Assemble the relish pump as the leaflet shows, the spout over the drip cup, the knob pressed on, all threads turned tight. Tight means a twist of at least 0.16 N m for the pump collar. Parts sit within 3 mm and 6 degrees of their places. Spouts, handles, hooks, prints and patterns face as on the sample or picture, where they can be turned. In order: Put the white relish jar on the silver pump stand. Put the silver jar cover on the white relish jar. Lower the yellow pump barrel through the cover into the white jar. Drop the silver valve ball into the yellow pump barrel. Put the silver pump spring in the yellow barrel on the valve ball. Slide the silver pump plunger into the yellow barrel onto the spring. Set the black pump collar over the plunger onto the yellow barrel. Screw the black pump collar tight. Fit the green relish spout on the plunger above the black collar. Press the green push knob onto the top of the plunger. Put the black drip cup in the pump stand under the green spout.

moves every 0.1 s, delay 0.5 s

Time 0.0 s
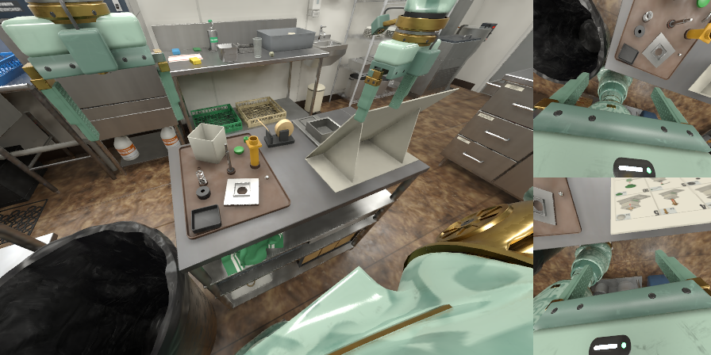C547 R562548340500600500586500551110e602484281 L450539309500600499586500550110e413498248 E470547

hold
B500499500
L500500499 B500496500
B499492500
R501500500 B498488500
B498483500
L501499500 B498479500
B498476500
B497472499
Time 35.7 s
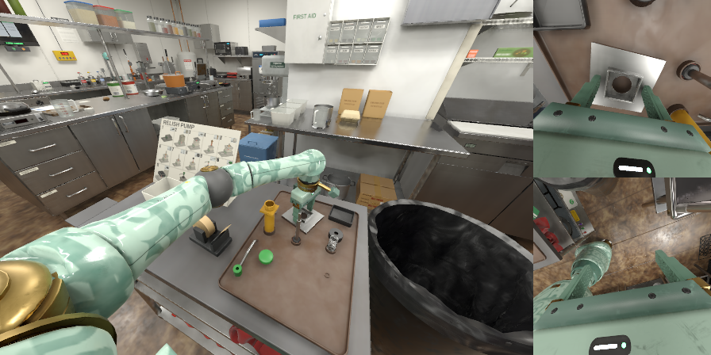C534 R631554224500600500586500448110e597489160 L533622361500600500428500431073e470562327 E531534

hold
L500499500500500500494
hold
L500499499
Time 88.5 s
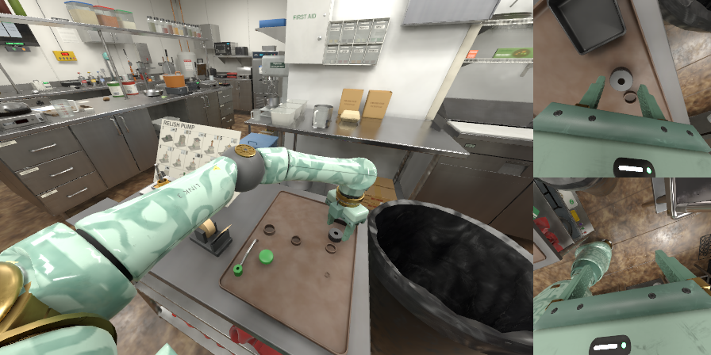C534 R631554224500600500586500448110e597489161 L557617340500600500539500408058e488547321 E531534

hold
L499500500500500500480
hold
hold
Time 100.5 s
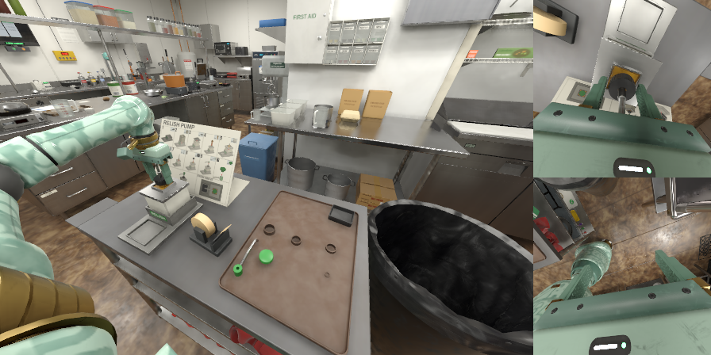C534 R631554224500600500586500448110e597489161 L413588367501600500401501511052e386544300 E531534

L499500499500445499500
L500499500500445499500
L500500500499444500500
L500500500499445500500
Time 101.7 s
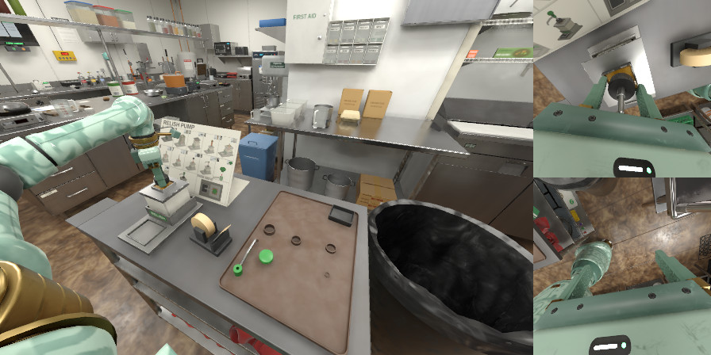C534 R631554224500600500586500448110e597489161 L413588367500600500558500419052e386544300 E531534

L500500500500444499500
L500500500500444499500
L500500499499444499500
L500499499499446500500
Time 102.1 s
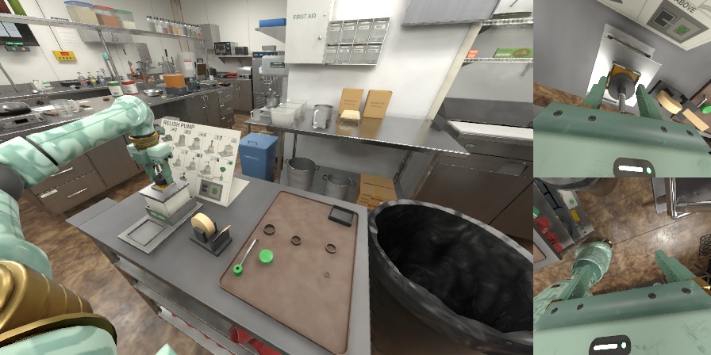C534 R631554224500600500586500448110e597489161 L413588367500600500600500495052e386544301 E531534

L500499500500456500500
L500500500500468500500
L500500500500483500500
hold
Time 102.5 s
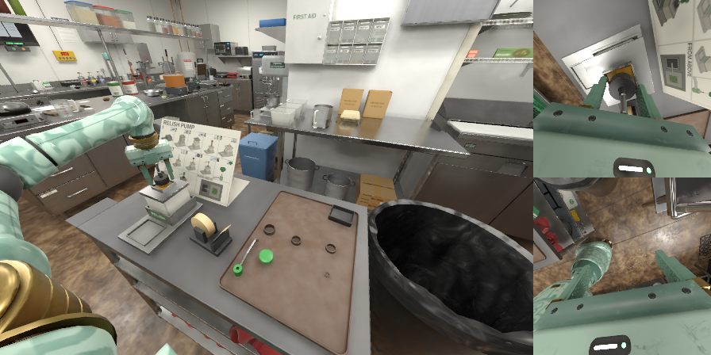C534 R631554224500600500586500448110e597489161 L413588367500600500573500569052e386544300 E531534

hold
L500499499500500500486
hold
hold
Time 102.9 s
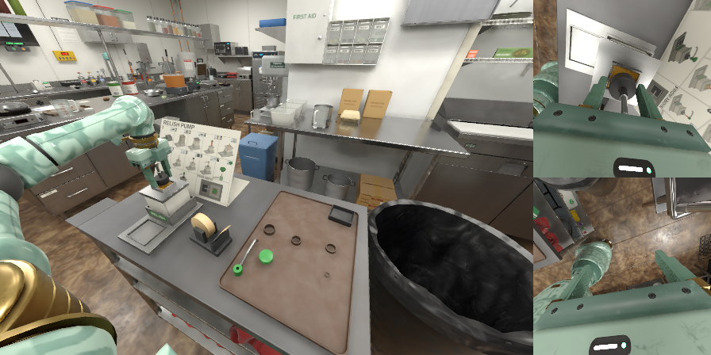C534 R631554224500600500586500448110e597489161 L413588367500600500524500597052e386544301 E531534

hold
hold
hold
L499500500501522500500
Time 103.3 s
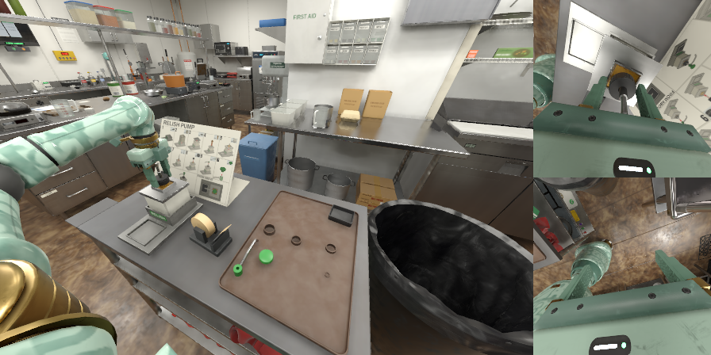C534 R631554224500600500586500448110e597489161 L413588367500600500521500598050e386544301 E531534

L499500500501544500500
L500500500500554500500
L500500500500554501500
L500500500500555501500
L500500500501555500500
L500500500501555500500
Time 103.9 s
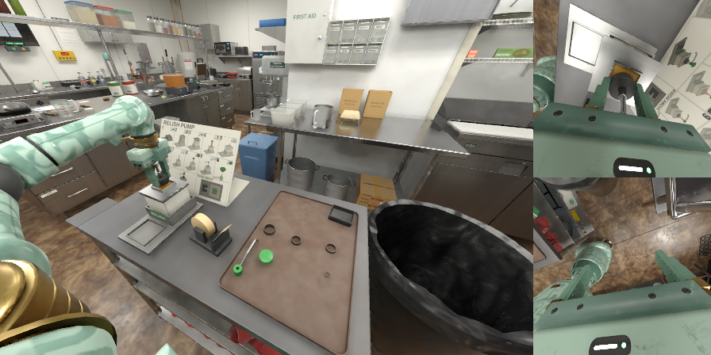C534 R631554224500600500586500448110e597489161 L413588367500600500541500591042e386544300 E531534

L500500500500555500500
L500500500500555500500
L500500500501554500500
L501500500501555500500
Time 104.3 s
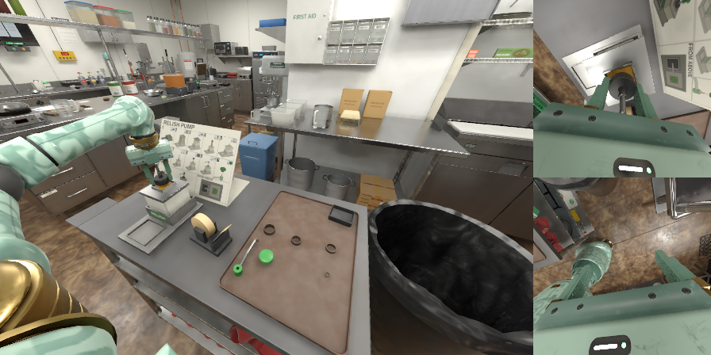C534 R631554224500600500586500448110e597489161 L413588367500600500590500544042e386544301 E531534

L501500500500555500500
L501500500500555500500
L500500499501554500500
L500500499501554500500
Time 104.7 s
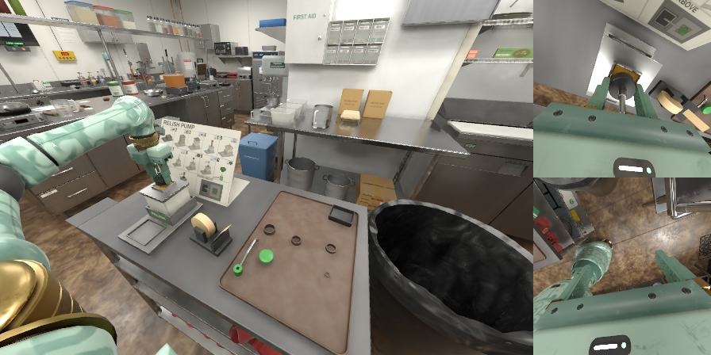C534 R631554224500600500586500448110e597489161 L413588367500600499594500467042e386544301 E531534

L500500499500555500500
L500500499500555500500
L500500499500554500500
L500500499500555500500
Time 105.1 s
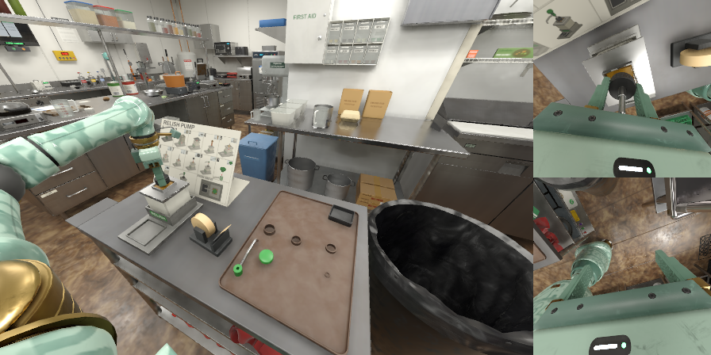C534 R631554224500600500586500448110e597489161 L413588367500600499542500409042e386544301 E531534

L500500499500555500500
L500500499501555500500
L500500499501555500500
L500500499500554500500
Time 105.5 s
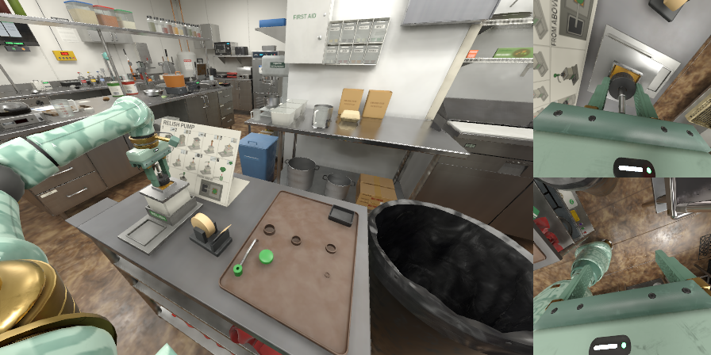C534 R631554224500600500586500448110e597489160 L413588367500600500466500406042e386544300 E531534

L500500499500555501500
L500500499500555501500
L499500499500553500500
L499500499500542500500
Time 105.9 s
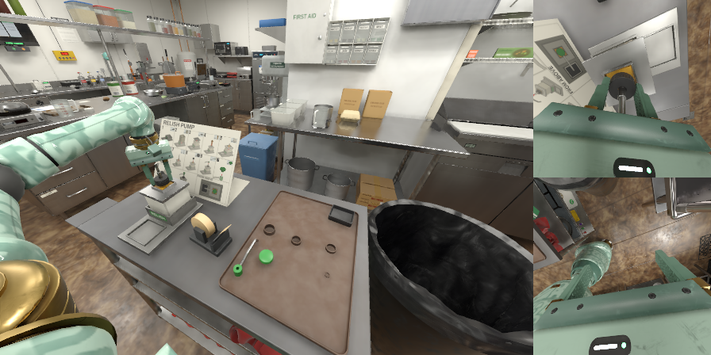C534 R631554224500600500586500448110e597489160 L413589367500600500409500459042e386544300 E531534

L499500499500529500510
L499500499500514500500
hold
hold
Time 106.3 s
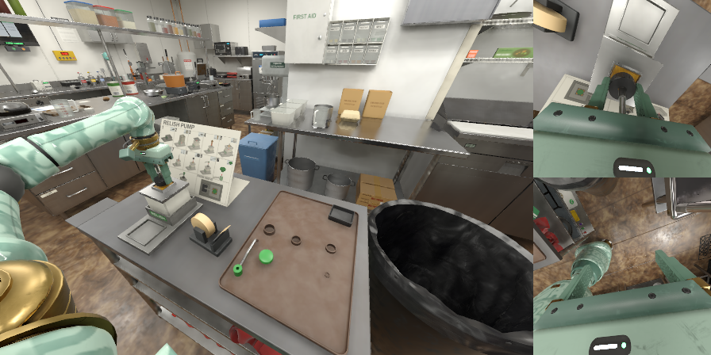C534 R631554224500600500586500448110e597489160 L413589367500600500407500536042e386544301 E531534

L501499500500497500500
L501499500500478500500
L500499500500457500500
L499500500500447499500
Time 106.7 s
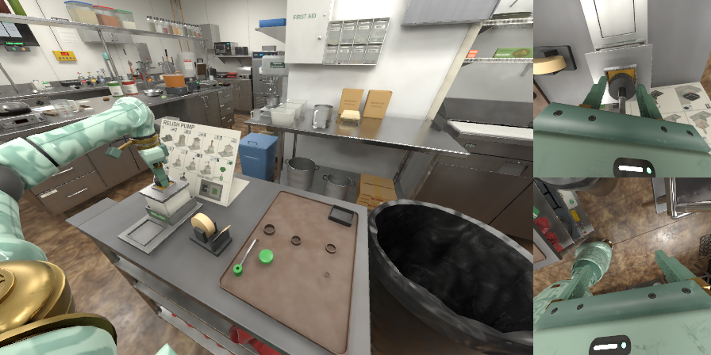C534 R631554224500600500586500448110e597489161 L413589367500600500432500573052e386544300 E531534

L500500500500445499500
L500500499499444500500
L500499499499445500500
L500499500500445500500
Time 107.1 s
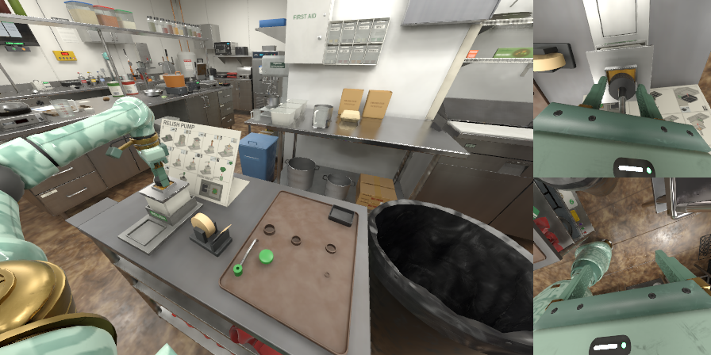C534 R631554224500600500586500448110e597489161 L413589367500600500423500564052e386544301 E531534

L500499500500445500500
L500500500500445500500
L500500500500444499500
L500500499500445499500
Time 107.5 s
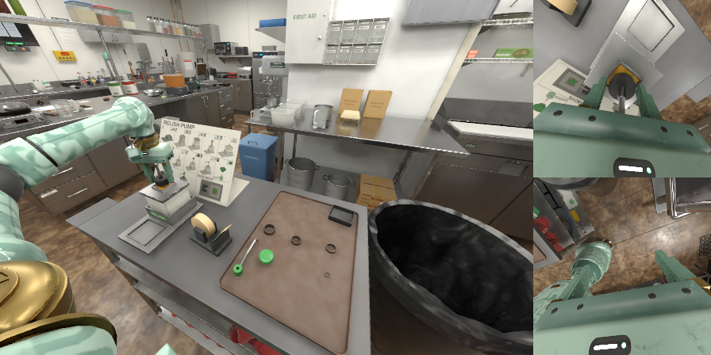C534 R631554224500600500586500448110e597489161 L413589367500600500402500481052e386544301 E531534

L499499499499445500500
L500499500499445500500
L500500500500445500500
L500500499500445500500
